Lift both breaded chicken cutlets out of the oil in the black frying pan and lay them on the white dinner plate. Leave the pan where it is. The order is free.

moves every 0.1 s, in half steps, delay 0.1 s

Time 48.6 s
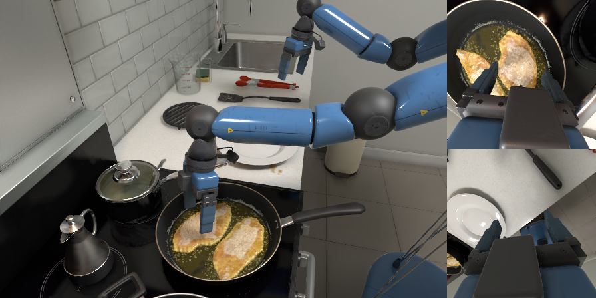C535 R556604510487599505574506567094e633577481 L480636373489597479456514588094e565568375

L502510501
L501508498
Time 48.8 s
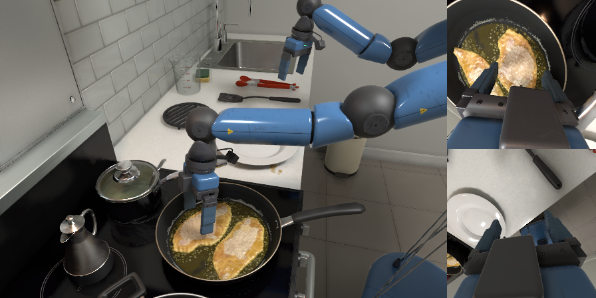C535 R556604510487599505574506567094e633577481 L480636373489597479455514588094e564567375

L504512497
L504510497
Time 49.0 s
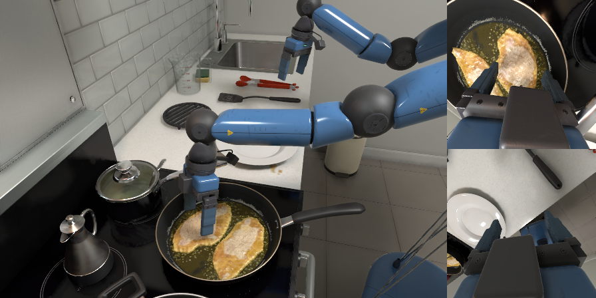C535 R556604510487599505574506567094e633577481 L480638373489597479455514588094e564567375

L504510497
L502508496
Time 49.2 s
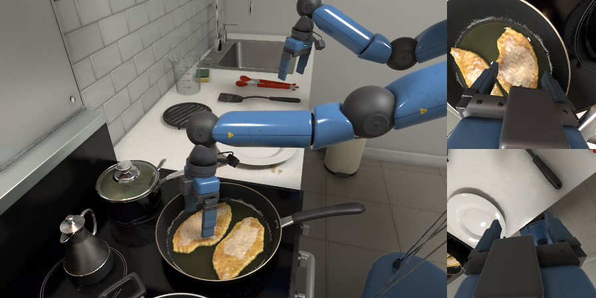C535 R556604510487599505574506567094e633577481 L480639372489597479455514588094e565568375

L501508498
L500508500
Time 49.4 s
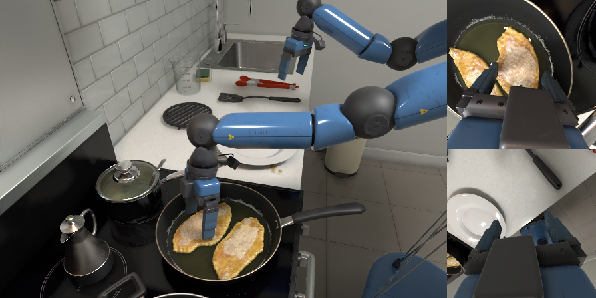C535 R556604510487599505574506567094e633577481 L480640372489597479455514588094e565567375

L500508500
L500500500
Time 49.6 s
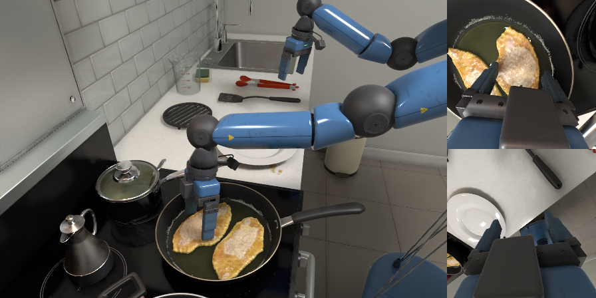C535 R556604510487599505574507567094e633577481 L480640372489597479455514588094e564566375

hold
hold
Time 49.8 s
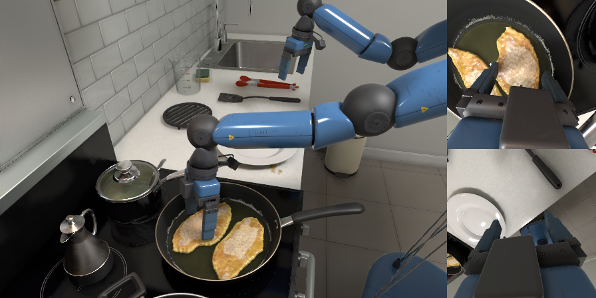C535 R556604510487599505574506567094e633577481 L480640372489597479455514588094e564567375

hold
L503500499
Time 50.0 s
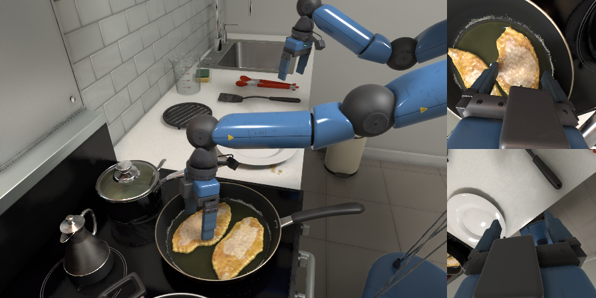C535 R556604510487599505574506567094e633577481 L480640372489597479455514588094e564567375

hold
hold
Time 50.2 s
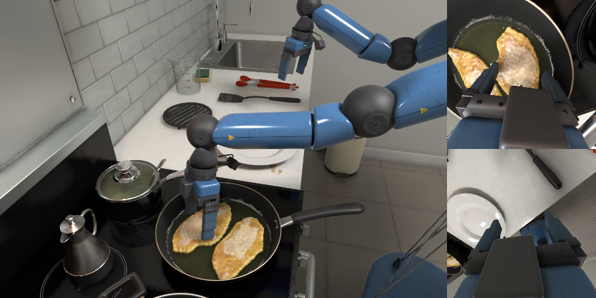C535 R556604510487599505574506567094e633577481 L480640372489597479455514588094e564567375

hold
hold
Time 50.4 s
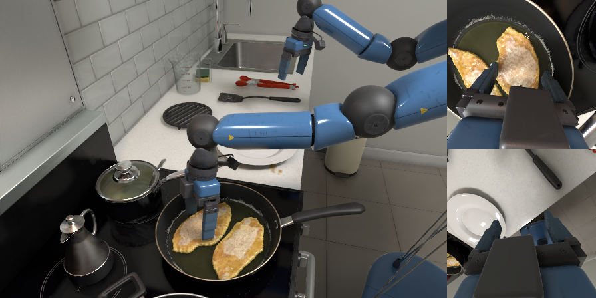C535 R556604510487599505574506567094e633577481 L480640372489597479455514588094e564567375

L502498496500500500500
L504496493
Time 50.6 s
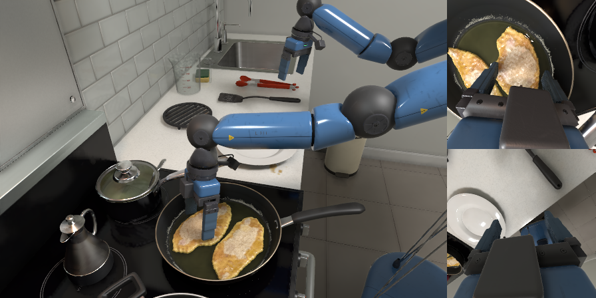C535 R556604510487599505574506567094e633577481 L480640372489597479455514588094e565568374

L503498486501504498500
L501500480502510496500
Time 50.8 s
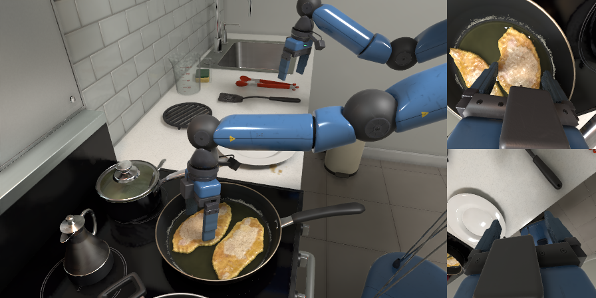C535 R556604510487599505574506567094e633577481 L481640371490597479456514589094e565569373

L500500478502512496500
L502500474502512496500
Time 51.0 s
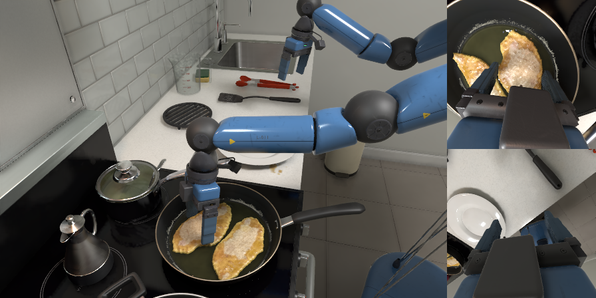C535 R556604510487599505574506567094e633577481 L481640368490598481462514591094e565569372

L502500474502512496500
L501500476502510496500
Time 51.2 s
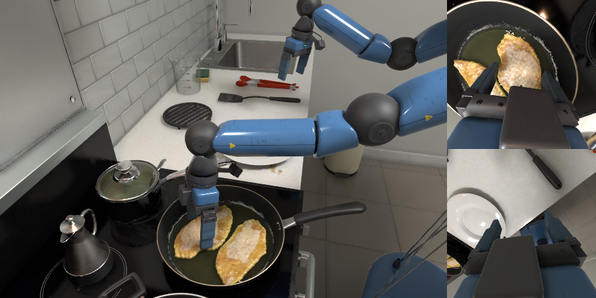C535 R556604510487599505574506567094e633577481 L481640365491598482466514593094e565570370

L501498485
hold
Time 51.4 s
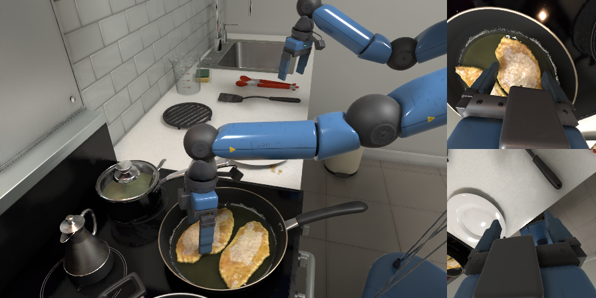C535 R556604510487599505574506567094e633577481 L481640363491598483467514594094e565569369

hold
hold
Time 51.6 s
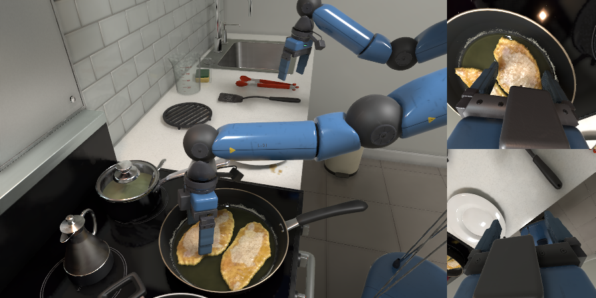C535 R556604510487599505574506567094e633577481 L481640363491598483467514594094e565569369

hold
hold
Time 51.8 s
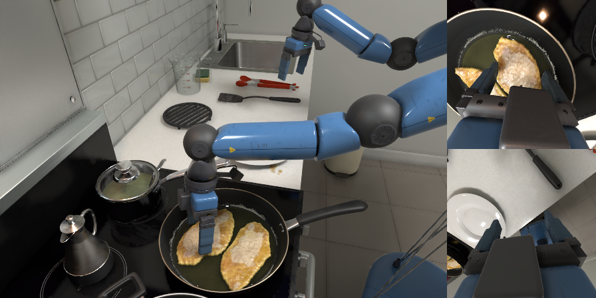C535 R556604510487599505574506567094e633577481 L481640363491598482467514594094e565569369

hold
L499500493498492504500
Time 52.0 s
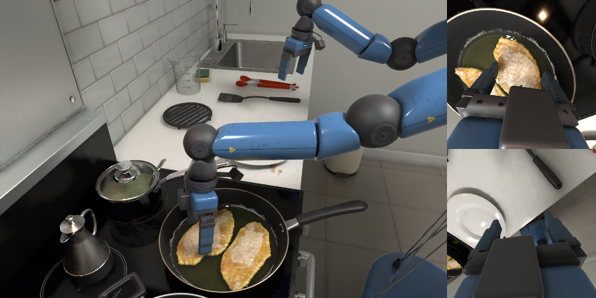C535 R556604510487599505574506567094e633577481 L481640363491598482466514593094e565569369

L497498487497482505500
L496498485497478505500
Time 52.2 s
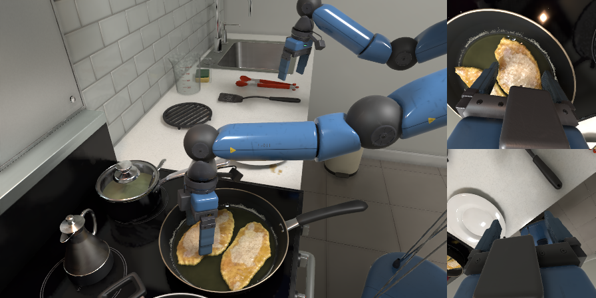C535 R556604510487599505574506567094e633577481 L480639362490598480459514590094e565570369

L495498484497478505500
L495498484496480507500
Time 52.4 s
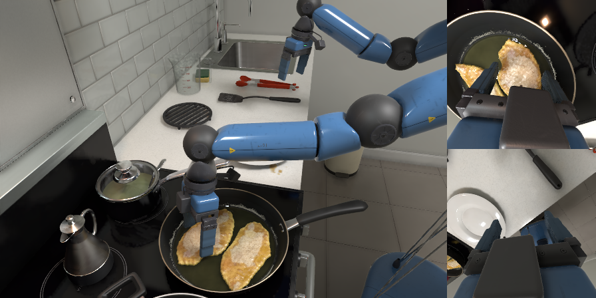C535 R556604510487599505574506567094e633577481 L480639360490597479451514586094e564568368

L495498487496480507500
L497504492506488505500
